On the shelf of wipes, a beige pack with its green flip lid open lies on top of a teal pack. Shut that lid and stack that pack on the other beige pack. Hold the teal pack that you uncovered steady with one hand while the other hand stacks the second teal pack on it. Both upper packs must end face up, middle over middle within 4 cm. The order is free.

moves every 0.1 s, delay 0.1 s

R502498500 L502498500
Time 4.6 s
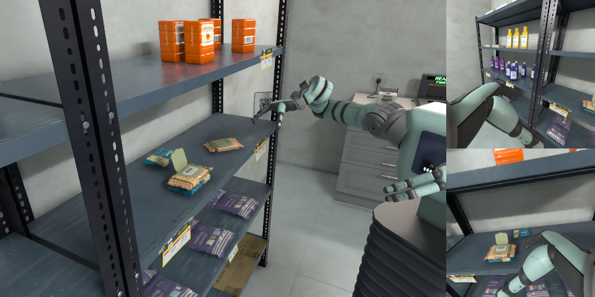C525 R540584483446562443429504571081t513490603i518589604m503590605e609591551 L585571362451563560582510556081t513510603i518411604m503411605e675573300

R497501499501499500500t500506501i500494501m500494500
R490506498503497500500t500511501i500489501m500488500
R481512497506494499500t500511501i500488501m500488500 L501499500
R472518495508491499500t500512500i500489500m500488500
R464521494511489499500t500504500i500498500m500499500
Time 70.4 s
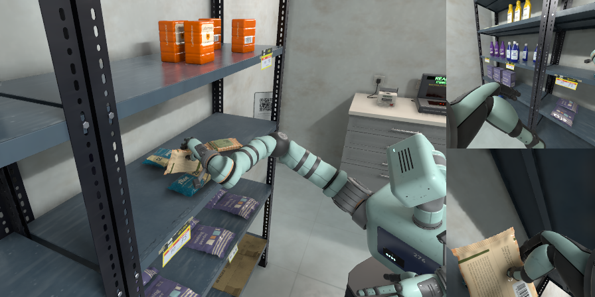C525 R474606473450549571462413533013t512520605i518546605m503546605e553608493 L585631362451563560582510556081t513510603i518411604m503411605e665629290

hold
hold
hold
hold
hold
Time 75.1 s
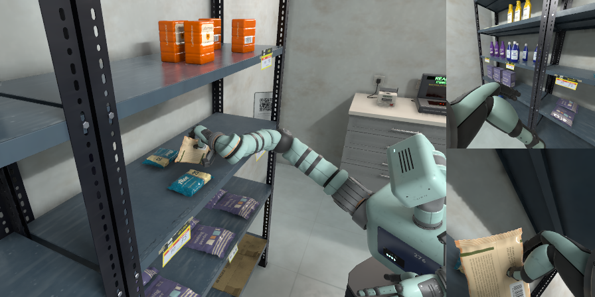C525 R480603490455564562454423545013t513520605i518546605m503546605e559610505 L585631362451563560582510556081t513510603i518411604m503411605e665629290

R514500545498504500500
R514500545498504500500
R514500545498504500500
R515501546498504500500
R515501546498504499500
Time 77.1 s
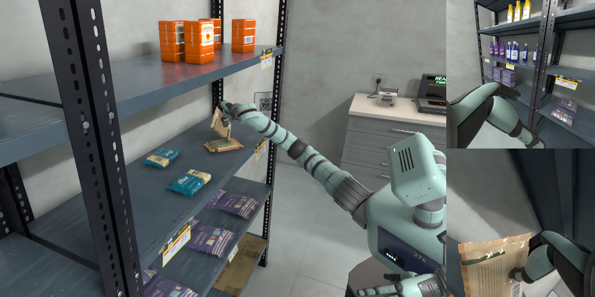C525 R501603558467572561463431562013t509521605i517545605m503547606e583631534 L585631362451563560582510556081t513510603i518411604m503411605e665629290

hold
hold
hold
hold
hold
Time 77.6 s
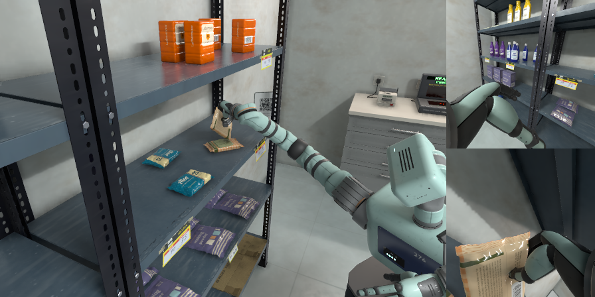C525 R501603558467572561463431562013t508521605i517545605m503547606e583631534 L585631362451563560582510556081t513510603i518411604m503411605e665629290

hold
hold
hold
hold
hold
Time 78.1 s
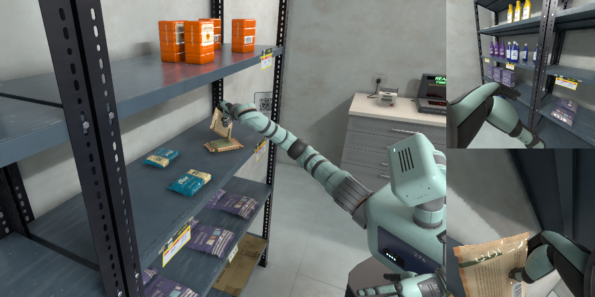C525 R501603558467572561463431562013t508521605i517545605m503547606e583631534 L585631362451563560582510556081t513510603i518411604m503411605e665629290

hold
Rt505512498i500496499
hold
hold
Rt505514497i500494498
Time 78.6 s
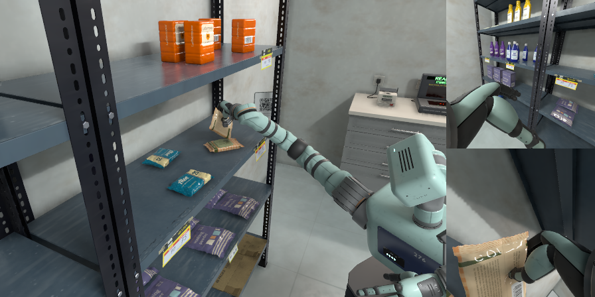C525 R501603558467572561463431562014t509520605i518546605m503547606e583631534 L585631362451563560582510556081t513510603i518411604m503411605e665629290

Rm501496498
Rt504513497i499495498
hold
hold
Rt504513498
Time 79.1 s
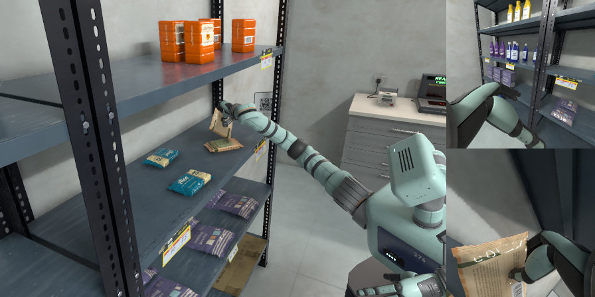C525 R501603558467572561463431562013t509520605i517545605m504547606e583631534 L585631362451563560582510556081t513510603i518411604m503411605e665629290

hold
hold
hold
hold
hold
Rt505514497
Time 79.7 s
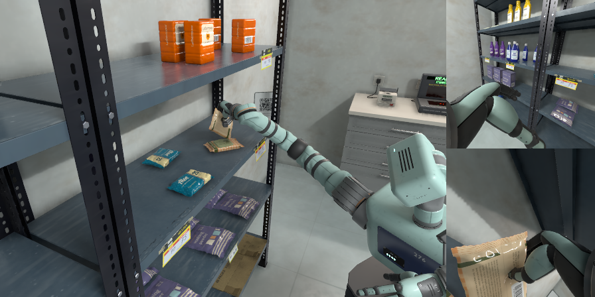C525 R501603558467572561463431562014t509520605i517545605m504547606e583631534 L585631362451563560582510556081t513510603i518411604m503411605e665629290

hold
Rt504513498
hold
hold
Rt504514497
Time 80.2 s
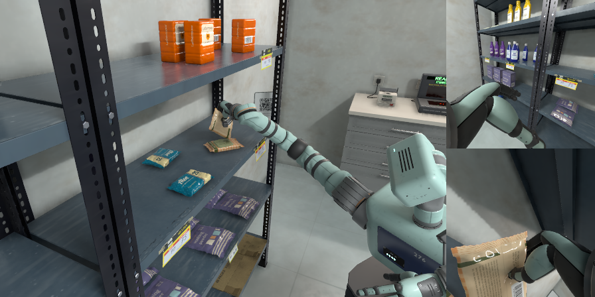C525 R501603558467572561463431562014t509520605i517545605m504547606e583631534 L585631362451563560582510556081t513510603i518411604m503411605e665629290

Rt505515497i500495498
Rm500496498
Rt504513498
hold
hold
Ri500495499
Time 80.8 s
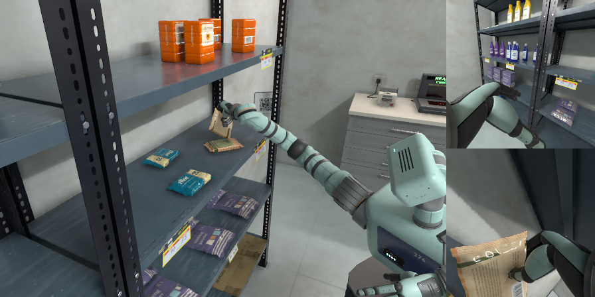C525 R501603558467572561463431562013t509520605i518546605m504547606e583631534 L585631362451563560582510556081t513510603i518411604m503411605e665629290

hold
hold
Ri499494498
Rt504514497m500495499
hold
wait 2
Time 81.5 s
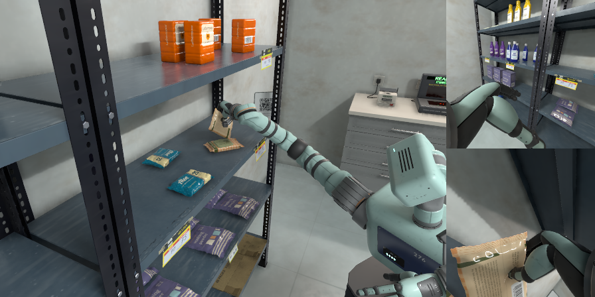C525 R501603558467572561463431562013t509520605i518546606m504546606e583631534 L585631362451563560582510556081t513510603i518411604m503411605e665629290

hold
hold
hold
hold
hold
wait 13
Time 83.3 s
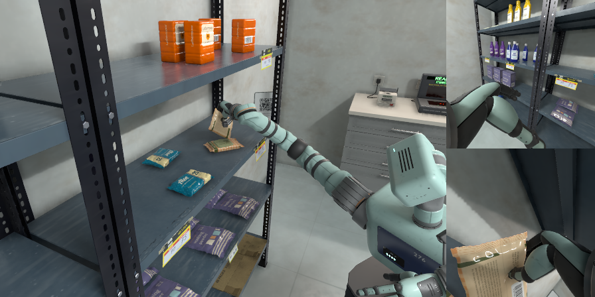C525 R501603558467572561463431562013t509520605i518546606m504546606e583631534 L585631362451563560582510556081t513510603i518411604m503411605e665629290

hold
hold
hold
hold
hold
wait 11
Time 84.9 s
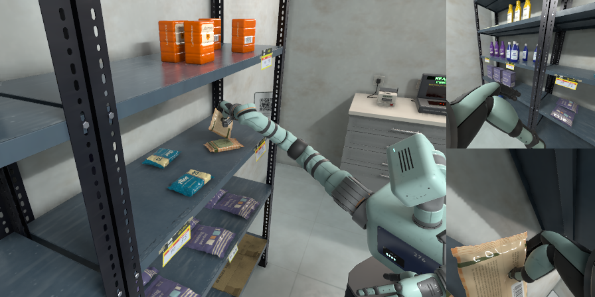C525 R501603558467572561463431562013t509520605i518546606m504546606e583631534 L585631362451563560582510556081t513510603i518411604m503411605e665629290

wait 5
R502498501501501501500
R504498503502501501500e498504500
R505498504503502502500
R506498505504502503500i500494498
R508498506506503503500
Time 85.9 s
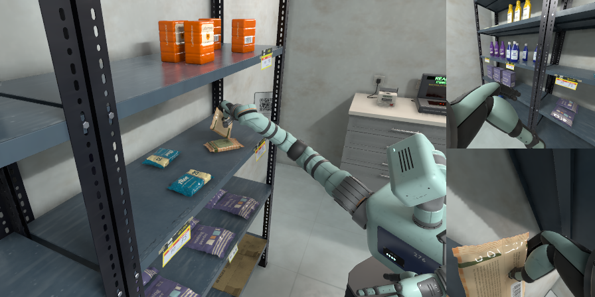C525 R502603559467570563465429561013t509520605i518546606m504546606e584633534 L585631362451563560582510556081t513510603i518411604m503411605e665629290

R509498506506503503500
R508499505505503503500t504514497
R507502504505503503500
R505505501505502502500
R502507498504501502500
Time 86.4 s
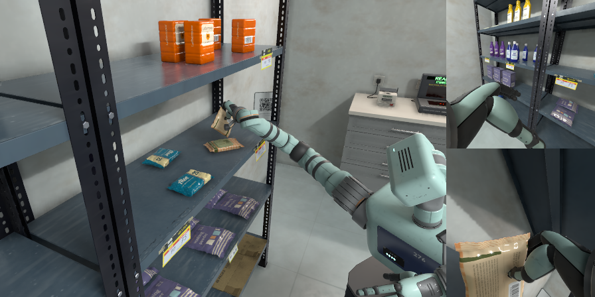C525 R506603562467562572472421555013t510521605i519546606m504546606e587636536 L585631362451563560582510556081t513510603i518411604m503411605e665629290

R498508496502501502500
R494507494501500502500
R492506492
R492505491501500501500
R493505491501499502500
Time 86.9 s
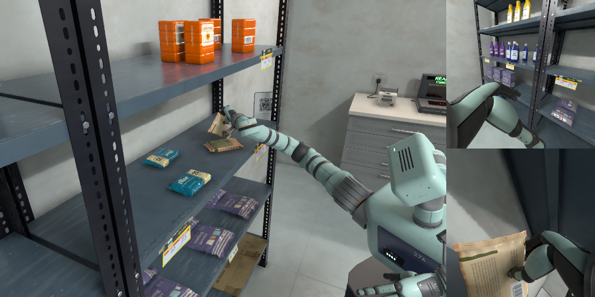C525 R504607559466558574475418552014t510521605i519549607m504546607e588636536 L585631363451563560582510556081t513510603i518411604m503411605e665629290

R493506491501499502500
R494506491501499501500
R495506491m500496498
R496507491500498501500
R497507491t503514497i498490496
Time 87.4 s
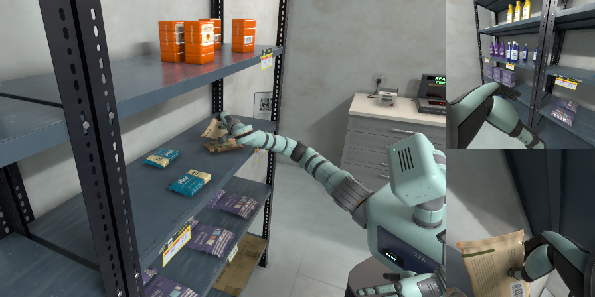C525 R500611555464555575477417550013t511522605i519549607m504545606e586635535 L585631363451564560582510556081t513510603i518411604m503411605e665629290

R497507492500499501500
R497506493500499501500
R499503496500499501500m500497499
hold
hold
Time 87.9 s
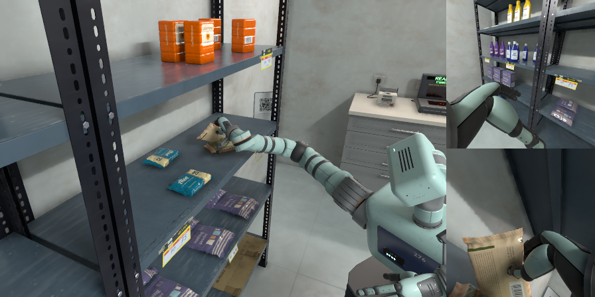C525 R498615551461554575477416549011t513523605i517550606m504543605e586635535 L585631362451564560582510556081t513510603i518411604m503411605e665629290

Ri500489497
hold
hold
hold
hold
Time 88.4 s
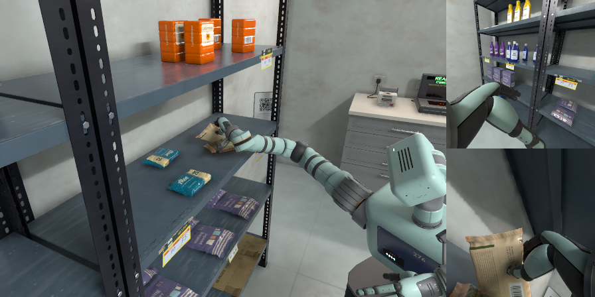C525 R498615551461554574477416549010t514523605i518549607m504542604e586635535 L585631363451564560582510556081t513510603i518411604m503411605e665629290

Rt500514497
hold
Ri499489496m500499500
hold
Rt500514496
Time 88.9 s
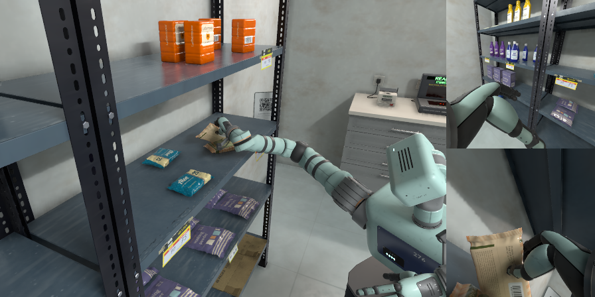C525 R498615551461554574477416549010t514523606i518549607m504541604e586635535 L585631363451564560582510556081t513510603i518411604m503411605e665629290

hold
hold
hold
hold
hold
